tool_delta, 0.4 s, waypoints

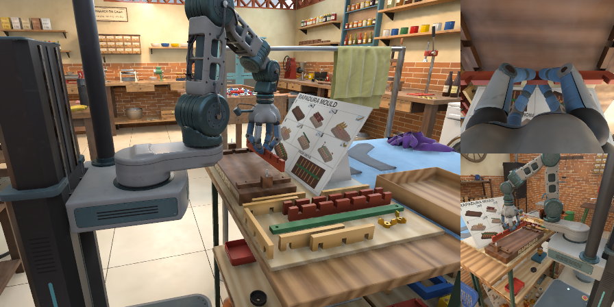R 114 294 949, -1 100 -3, 48 3 88, 15, tips 0 -17 156, 18 0 156, 0 16 157, -16 0 156. Base. Camera 1187, 0 31 95, 100 1 0

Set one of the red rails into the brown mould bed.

R500500503501500500486t500514492i476500485m500475485r524500485 B500500500
